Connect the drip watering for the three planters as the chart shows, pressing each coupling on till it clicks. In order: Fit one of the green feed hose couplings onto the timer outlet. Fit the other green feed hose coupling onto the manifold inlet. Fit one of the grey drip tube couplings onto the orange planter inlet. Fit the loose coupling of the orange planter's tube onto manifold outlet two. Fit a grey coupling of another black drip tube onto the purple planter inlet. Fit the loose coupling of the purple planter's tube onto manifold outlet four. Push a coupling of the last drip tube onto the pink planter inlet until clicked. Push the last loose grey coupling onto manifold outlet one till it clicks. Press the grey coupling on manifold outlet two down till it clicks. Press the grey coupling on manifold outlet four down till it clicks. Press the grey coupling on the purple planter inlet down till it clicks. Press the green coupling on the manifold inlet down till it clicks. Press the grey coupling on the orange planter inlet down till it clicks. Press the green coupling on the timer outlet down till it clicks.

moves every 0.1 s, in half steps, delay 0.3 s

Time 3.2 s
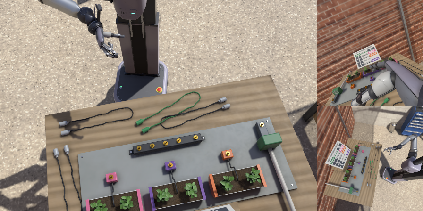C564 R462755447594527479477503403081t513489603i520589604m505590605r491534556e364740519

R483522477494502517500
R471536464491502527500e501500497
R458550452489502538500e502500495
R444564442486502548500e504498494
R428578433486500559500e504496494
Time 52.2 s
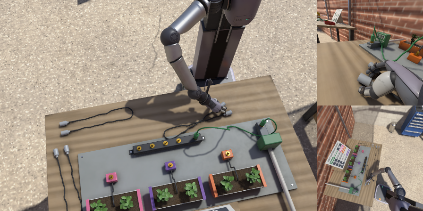C564 R585855427548579537561500421032t512517605i520561605m506561606r492534555e517772472

Rt500504500i500494500m500494500
Rt500505500i500494500m500494500
Rt500499500i500494500m500500499
Rt500505499i499498499m499497498
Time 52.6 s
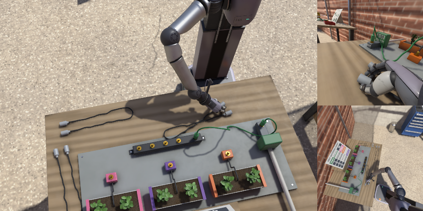C564 R585855427548579537561500421020t513522605i520555605m506554606r492534555e517772472

Rt501514496i498496498m499493497r500500499
Rt502521493i498493497m499490496r500500497
Rt502521493i498491497m500490496
Ri499490496m500489495
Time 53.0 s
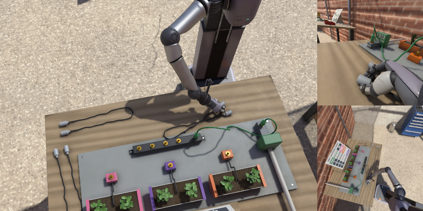C564 R585855427548579537561500421018t512522605i520551606m505553605r492534555e517772472

Rr500500498
Rr500500498
Rt502520493i498491497r500500498
hold
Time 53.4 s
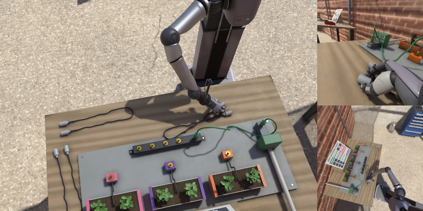C564 R585855427548579537561500421015t513524604i520551605m506552605r492534552e517772472

Rr500500498
hold
R502494499
R502470499496500506500r500501499
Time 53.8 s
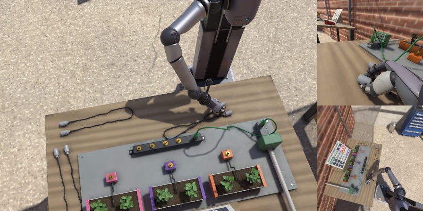C564 R585855427548579537561500421015t513524604i520551605m506552605r492534550e517772472

R504442499490498512500
R506414493478496521500
R508398488471494530500r500501499
R509392477464494535500
R509392469463494538500
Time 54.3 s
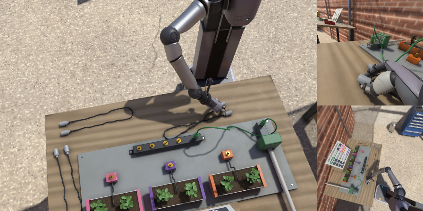C564 R585852426547581536561500421015t513524604i520551605m506552605r492535548e516769472

R510396458461494538500
R510402447462494540500
R510410436460494541500
R511420427460494541500
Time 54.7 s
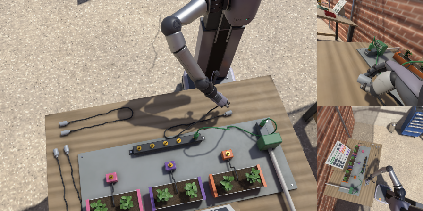C564 R586838423532592523564497423015t513524604i520551605m506552605r492536547e518751471

R512430418460494541500
R513440411459494539500
R513452405461494538500
R514464401461494538500
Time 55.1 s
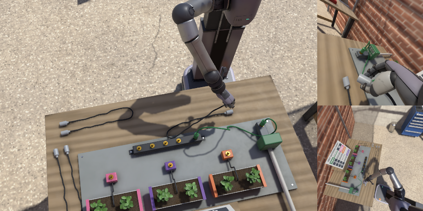C564 R587824414512599505567496426015t513524604i520551605m506552605r492536547e531731469

R515476398462494540500
R515488398460494541500
R515498398460494541500
R515510398459492539500
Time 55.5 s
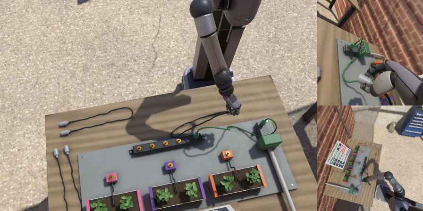C564 R587817399492598485570495429015t513524604i520552605m506552605r492536547e548722467

R513522399459492539500
R510536402459492539500t500520493
R508550409460492541500
R508562420460492541500
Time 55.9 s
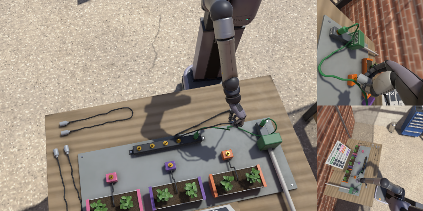C564 R588816383473590465573496432015t513524604i520552605m506552605r492536547e567724463

R506570438463492538500e596628483
R504572456465494532500e568622487
R503556475474496523500
R498534490484498515500
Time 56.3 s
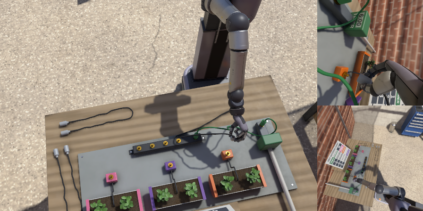C564 R588822368457574448576498435015t513524604i520551605m506552605r492536547e585737458

hold
hold
hold
hold
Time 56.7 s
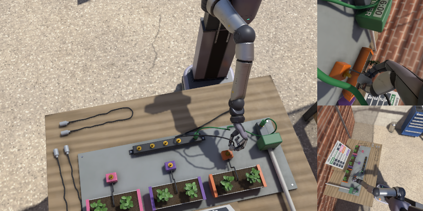C564 R588831361450559436578500438015t513524604i520551605m506552605r492536547e594752457

hold
hold
hold
hold
hold
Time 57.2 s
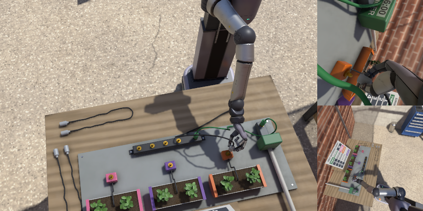C564 R588831361449557436578500438015t513524604i520551605m506552605r492536547e594753457

R496502495504500499500t501528488i498487495m498485493
R492504490506500498500t501529487i498486495
R489512487508500499500t502530487m499484493e467510487
R491516488508500499500t502529487e465512486
R493518494
R497518497504500499500
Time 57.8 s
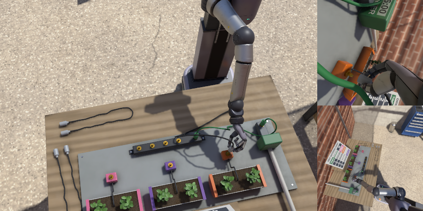C564 R587832360449558437578501438014t512525604i520551605m505552605r492536547e593753456

R501522502m497483491
R501524502
R501526502
R501528502
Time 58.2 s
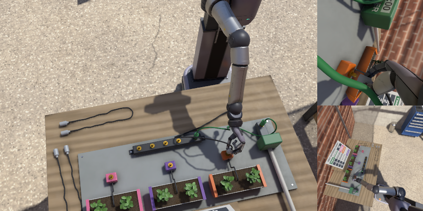C564 R586835359450561439578502438014t512525604i520551605m507553606r492536547e589755454

R501526502
R501526504
R499524503
hold
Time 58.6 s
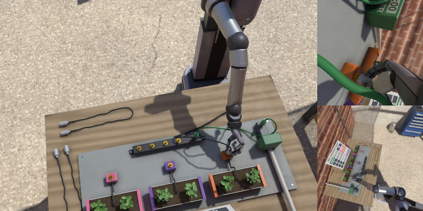C564 R586839359450561439578502438014t511525604i520551605m504552606r492536547e588759454

Rt506529488m500483492
hold
hold
Rt507529487
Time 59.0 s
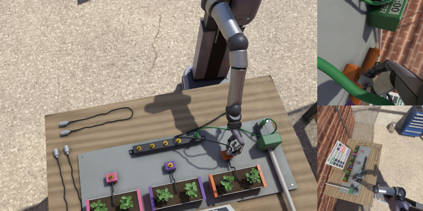C564 R587840359450560438578501438014t509525604i520550605m504553606r492536547e588761454

hold
R497512503
R499506503
R499500503t508529487
R499496503
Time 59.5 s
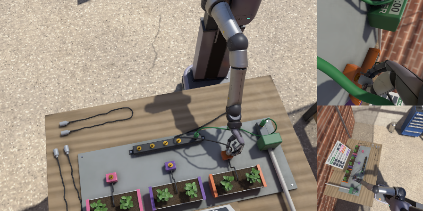C564 R587840359450560438578501438014t509525604i520550605m505553606r492536547e588762454

R501494502
R501494502
hold
hold
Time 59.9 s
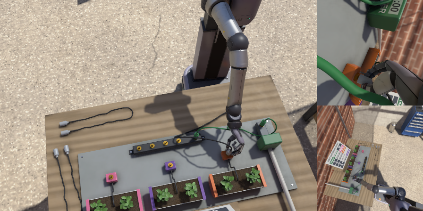C564 R587840359450561438578502438014t512524604i520550605m505552606r492536547e588761454

Rt504530487
hold
hold
hold
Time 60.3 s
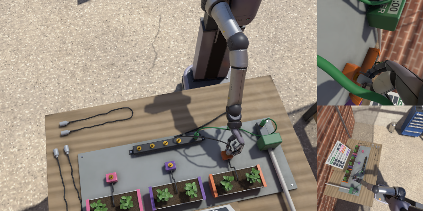C564 R587839359450561439578502438014t513524604i520551605m505552606r492536547e588760454

hold
R503496501
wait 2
R503498501
R503500501t502523491i498490496m499488494
Rt500508498i499496499m500496498
Rt500499500i500501500m500501500
Rt500498500i500502500m500502500
Rt500498500i500504500m500503500
Rt500497500i500504500m500504500
Rt500491500i500511500m500511500r500499504
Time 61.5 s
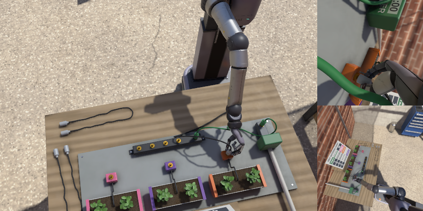C564 R587839359450561439578502438018t513521605i520552605m505553606r492536547e588760454

Rt500492500i500509500m500509500r500498505
Rt500497500r500498505
Rr500499504
Rr500500503
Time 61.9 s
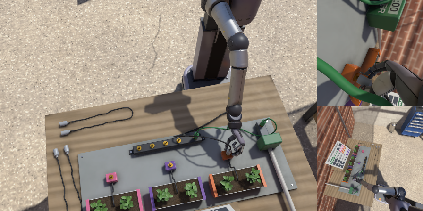C564 R587840359450561439578502438032t513516605i520560605m505560606r492535549e588760454

Rt500501500
hold
Rr500500501
hold
hold
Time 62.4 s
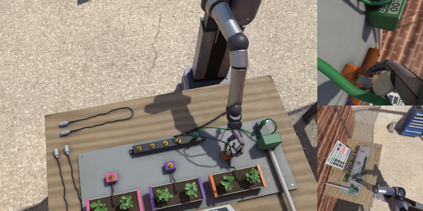C564 R587840359450561439578502438036t513515605i520563605m505564606r492534555e588760454

R509474514
R518446525503502497500
R526416539510504488500
R529400549519508478500
R528394558527510469500
R529396564531510463500
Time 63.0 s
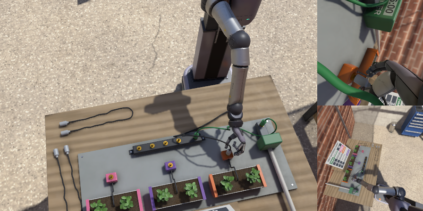C564 R588836361450562439578502438036t513515605i520563605m505564606r492534555e589757455

R530400572534510459500
R530406579533512457500
R529416587535512457500
R526426597535512457500
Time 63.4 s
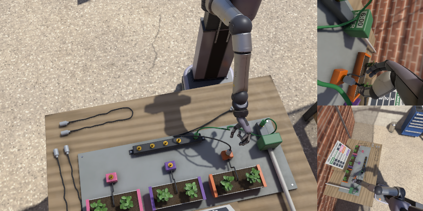C564 R592821369458576450575498434036t513515605i520563605m505564606r492534555e587738458

R523444605535512457500
R519460611535512457500
R515484614536512459500
R511506613536512459500
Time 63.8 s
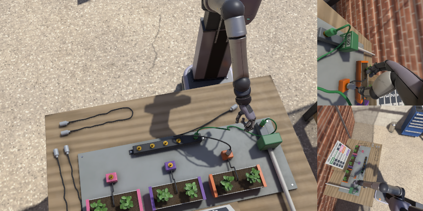C564 R597810382474591467570494429036t513515605i520563605m505564606r492534555e576722464

R507532609536512459500
R503554599535512457500
R501574587535512457500
R498588574535512457500
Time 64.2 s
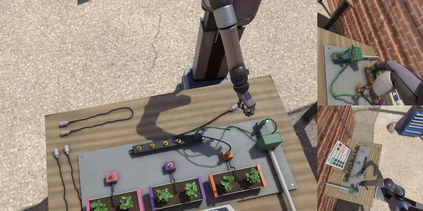C564 R599808400493599485564493423036t513515605i520563605m505564606r492534555e563714470

R497600561536512459500
R497608548534512459500
R496614536534512459500
R495616526534512459500
